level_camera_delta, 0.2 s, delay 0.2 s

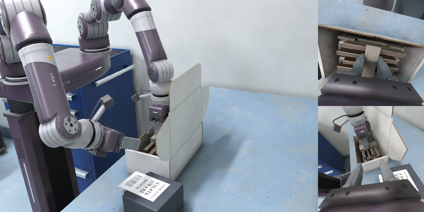R -105 402 705, 52 53 67, 79 0 -62, 50. L -7 486 876, 0 100 1, 46 -1 89, 39. Base. Camera 571, -2 40 92, 100 5 0

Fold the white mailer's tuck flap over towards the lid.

R501500497500501501500 L500498501500500500511 B500500500
